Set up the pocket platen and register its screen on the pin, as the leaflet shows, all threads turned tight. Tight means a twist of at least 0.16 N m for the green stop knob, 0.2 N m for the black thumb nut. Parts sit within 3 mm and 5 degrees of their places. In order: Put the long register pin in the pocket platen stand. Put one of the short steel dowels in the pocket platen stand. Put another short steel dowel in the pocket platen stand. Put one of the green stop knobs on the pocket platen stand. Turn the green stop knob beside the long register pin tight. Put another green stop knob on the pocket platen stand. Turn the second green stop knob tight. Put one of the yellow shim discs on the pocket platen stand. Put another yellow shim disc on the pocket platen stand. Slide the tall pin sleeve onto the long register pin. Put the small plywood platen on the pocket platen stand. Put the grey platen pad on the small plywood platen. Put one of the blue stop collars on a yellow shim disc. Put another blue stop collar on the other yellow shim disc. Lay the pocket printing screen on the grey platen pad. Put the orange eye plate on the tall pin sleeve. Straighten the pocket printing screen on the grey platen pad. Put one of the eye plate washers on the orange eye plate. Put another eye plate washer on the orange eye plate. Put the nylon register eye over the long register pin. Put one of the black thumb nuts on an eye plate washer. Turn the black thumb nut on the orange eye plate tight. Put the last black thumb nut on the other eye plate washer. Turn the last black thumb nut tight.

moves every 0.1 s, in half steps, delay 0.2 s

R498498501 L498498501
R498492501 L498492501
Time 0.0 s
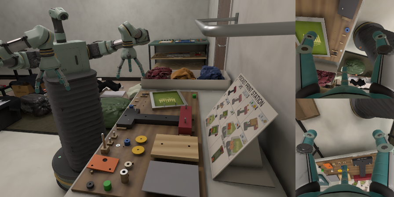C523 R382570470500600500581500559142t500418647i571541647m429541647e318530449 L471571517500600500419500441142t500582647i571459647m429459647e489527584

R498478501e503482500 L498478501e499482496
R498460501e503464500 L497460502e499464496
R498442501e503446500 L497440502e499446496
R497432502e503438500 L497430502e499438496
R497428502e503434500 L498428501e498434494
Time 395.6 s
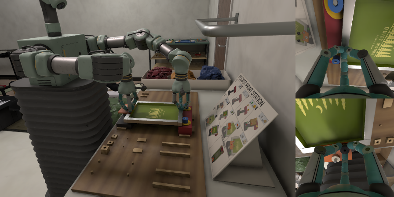C523 R471604467501600500411501454017t500484647i515507647m485509646e465535398 L537606467500600500409500459000t500504646i505495646m495495646e491524517

R496496501500660500500
R496496501500660500500
R496496501500660500500
R498496501500660500500i481491489
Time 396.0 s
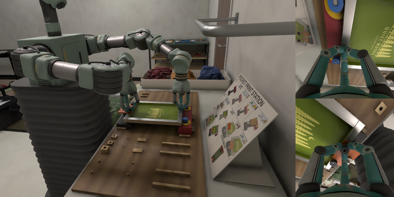C523 R471604467500600500407500536017t500484646i514508646m484509646e464544398 L537606467500600500409500459000t500504646i505495646m495495646e491524517

R499496503500660500500
R499496503500658500500
R499496503500658500500
R500496500500634500500
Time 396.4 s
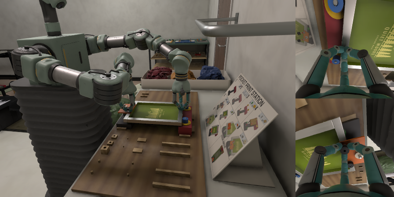C523 R470604467500600500466500594017t500484646i514508646m483509646e463553399 L537606467500600500409500459000t500504646i505495646m495495646e491524517

R500496500500590500500
hold
Rt500513494i482492490m518489490
Rt500511495i484493492m516490491
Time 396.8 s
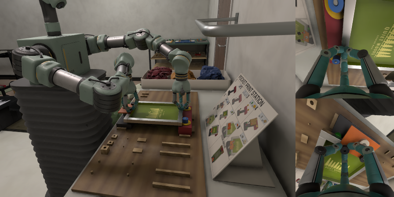C523 R470604467500600500523500597017t500484646i514508647m484509646e461559400 L537606467500600500409500459000t500504646i505495646m495495646e491524517

Rt500513494i482492490m518489490
Rt500514492i480491488m519488488
Rt500507497i490495495m510494495
R499496503500498500500t500499500i499500500m500500501
R499496503500472500500t500498500i501501500m499501500
R499496503500430500500t500498500i502501500m498501500
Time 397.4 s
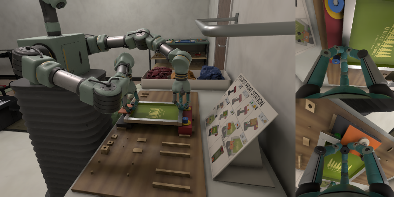C523 R470604467500600500525500597019t500483647i515508647m483509647e462559400 L537606467500600500409500459000t500504646i505495646m495495646e491524517

R500498500500388500500t500497499i503502499m497502499
R498498501500360500500t500493500i507504500m494504500
R498498501500348500500t500492500i506504500m495503500e509452490
R498498501500344500500t500495500m498502500
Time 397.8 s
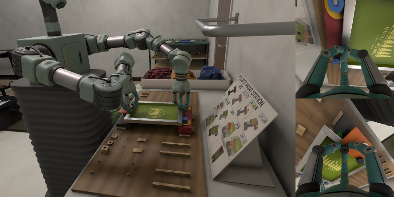C523 R471603467500600500478500598028t500478646i518511647m480511647e463554399 L537606467500600500409500459000t500504646i505495646m495495646e491524517

R497498499500342500500t500499500
R497498499500342500500
R498498501500342500500
R498498501500342500500
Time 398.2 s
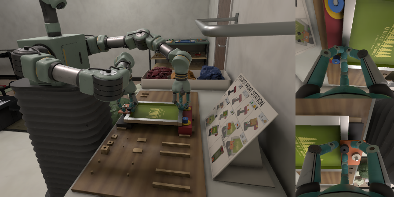C523 R471603467500600500413500549036t500474647i522513647m477513647e464545398 L537606467500600500409500459000t500504646i505495646m495495646e491524517

R498498501500342500500
R500496500500342500500
R500496500500340500500
R500496500500340500500
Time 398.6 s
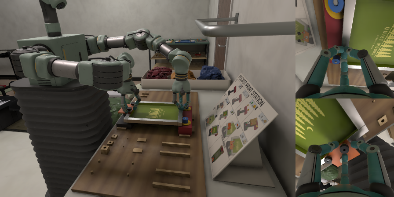C523 R471604467500600500405500468036t500474647i522513647m477513647e465536398 L537606467500600500409500459000t500504646i505495646m495495646e491524517

R498498501500340500500
R498498501500342500500
R498498501500342500500
R498498501500342500500
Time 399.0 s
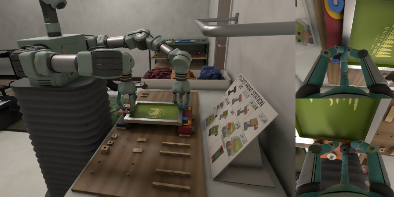C523 R471603467500600500462500408036t500474647i522513647m477513647e466528400 L537606467500600500409500459000t500504646i505495646m495495646e491524517

R498498501500342500500
R498498501500342500500
R498498501500340500500
R500498500500340500500
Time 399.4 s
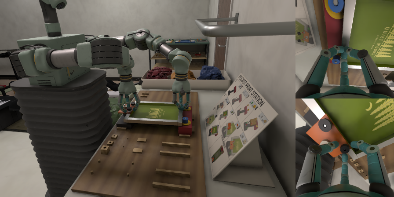C523 R471604467500600500543500410036t500474647i522513647m477513647e466521402 L537606467500600500409500459000t500504646i505495646m495495646e491524517

R500498500500340500500
R500498500500342500500
R498496501500342500500
R498498501500342500500
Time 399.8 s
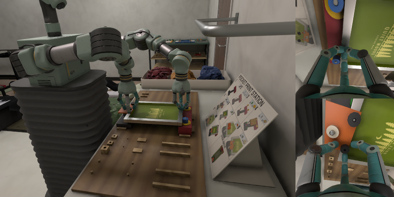C523 R471604467500600500596500473036t500474647i522513647m477513647e466514404 L537606467500600500409500459000t500504646i505495646m495495646e491524517

R498498501500368500500t500505500i495497500m504497500
R498498501500414500500
Rt500505500i495497500m505497500
R498498501500486500500t500505500i495497500m505497500
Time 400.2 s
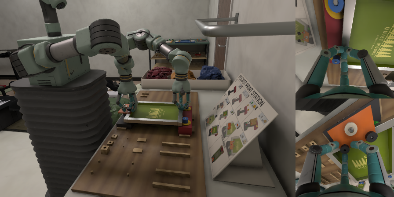C523 R471603467500600500590500544029t500477647i519512647m480511647e465510407 L537606467500600500409500459000t500504646i505495646m495495646e491524517

R498498501500522500500t500505500i495497500m505497500
R498498501500570500500t500505500i497498500m505497500
R498498501500614500500t500503499i495497498m504498498
R498498501500642500500t500508496i488494493m510493494e503540480
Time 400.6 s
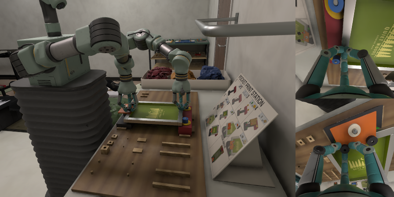C523 R471603467500600500592500540021t500482647i517509648m484510648e465510407 L537606467500600500409500459000t500504646i505495646m495495646e491524517

R498500501500654500500t500511494i483492491m514491491
R498498501500658500500t500512494i482491490m515490491
R497498499500660500500t500513494i481491490m517489490
R497498499500660500500t500514493i479490488m518488489
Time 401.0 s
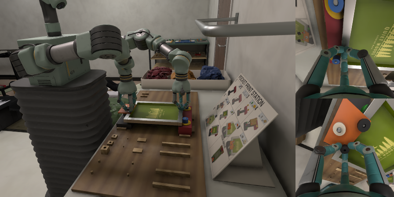C523 R471604468500600500594500465018t500483646i516508647m485509646e466516404 L537606467500600500409500459000t500504646i505495646m495495646e491524517

R497498499500660500500
R496496499500660500500
R496498501500658500500
R496498501500658500500
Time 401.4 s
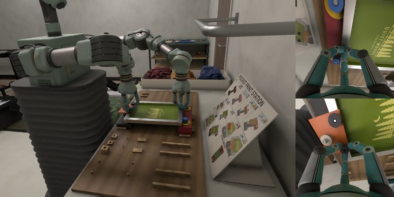C523 R471604467500600500535500406018t500483646i515508647m485509646e466522401 L537606467500600500409500459000t500504646i505495646m495495646e491524517

R496498501500658500500
R496498501500660500500
R496498501500660500500
R496498501500660500500
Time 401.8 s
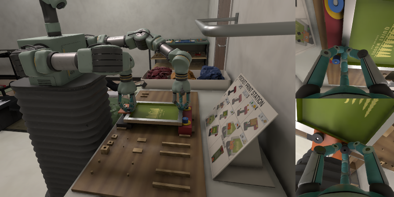C523 R471604467500600500453500411018t500483646i515508647m485509646e466529399 L537606467500600500409500459000t500504646i505495646m495495646e491524517

R496498501500658500500
R496496501500658500500i479492488
R496496501500658500500
R496498501500660500500
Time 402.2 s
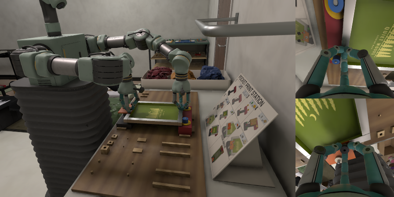C523 R471604467500600500403500476018t500483646i515508647m485509646e465537398 L537606467500600500409500459000t500504646i505495646m495495646e491524517

R496498501500660500500
R496498501500660500500e491568503
R498496501500660500500
R498498501500658500500
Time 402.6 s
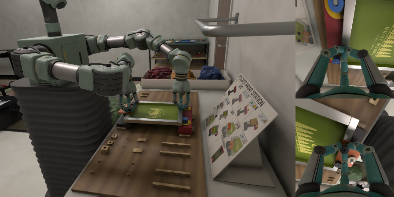C523 R471604467500600500418500557018t500483646i514509646m485508646e464546398 L537606467500600500409500459000t500504646i505495646m495495646e491524517

R498498501500658500500
R498498501500658500500
R498496501500634500500
R498496501500590500500
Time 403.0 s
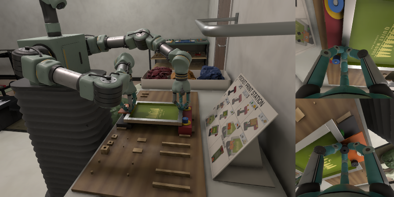C523 R471604467500600500488500599018t500483646i514509646m485508647e462555399 L537606467500600500409500459000t500504646i505495646m495495646e491524517

hold
Rt500509495i486494493m513491492
hold
Rm514491492
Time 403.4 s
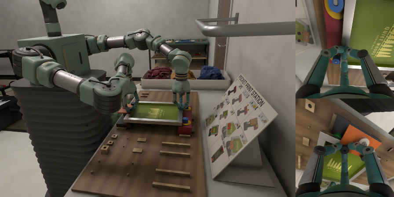C523 R471604467500600500527500596018t500483646i514509646m484509647e462559400 L537606467500600500409500459000t500504646i505495646m495495646e491524517

hold
Rt500505498i493497497m507496497
R498496501500498500500t500501500i499500500m501500500
R498496501500472500500t500499500i501501500m499501500
R498498501500430500500t500497500i502501500m498501500
R498498501500388500500t500496499i503502499m497502499
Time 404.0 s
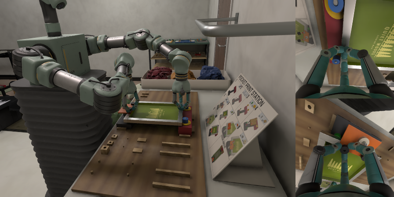C523 R470604467500600500526500596021t500482646i515510647m483509647e462559400 L537606467500600500409500459000t500504646i505495646m495495646e491524517

R498498501500360500500t500493500i507503500m495503500
R498498501500348500500m496503500
R500498500500344500500
R500498500500342500500
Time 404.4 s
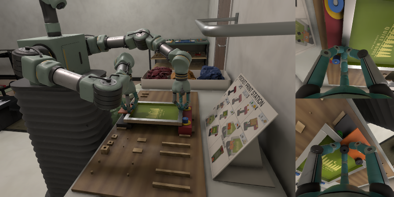C523 R470604467500600500471500596031t500476646i520512647m479511647e463552399 L537606467500600500409500459000t500504646i505495646m495495646e491524517

R500498500500342500500
R498498501500342500500
R498498501500342500500
R498498501500342500500
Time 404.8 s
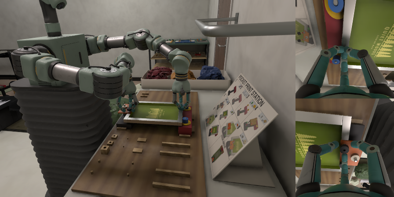C523 R471604467500600500409500542036t500474646i523513647m477513647e465542398 L537606467500600500409500459000t500504646i505495646m495495646e491524517

R498498501500342500500
R498498501500342500500e504454505
R498496501500342500500
R498496501500340500500
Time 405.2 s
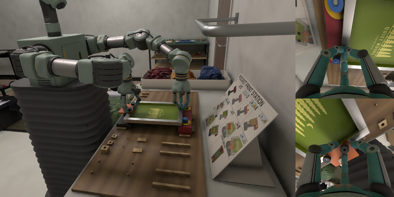C523 R471604467500600500408500460036t500474646i523513647m477513647e465534399 L537606467500600500409500459000t500504646i505495646m495495646e491524517

R498496501500340500500
R498498501500340500500
R500498500500342500500
R500498500500342500500
